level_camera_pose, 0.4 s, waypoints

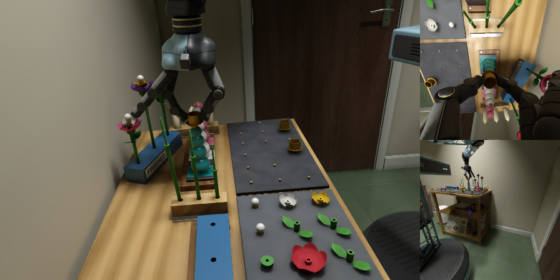R -64 267 670, -5 100 0, -100 -5 7, 26, tips 0 -26 176, 30 124 157, 0 24 179, -30 122 159. Base. Camera 1252, -4 46 89, 100 10 0
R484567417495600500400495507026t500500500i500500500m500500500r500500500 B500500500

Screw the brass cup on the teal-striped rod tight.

R484567417495600502410495544010t500510496i500487510m500484494r500488509
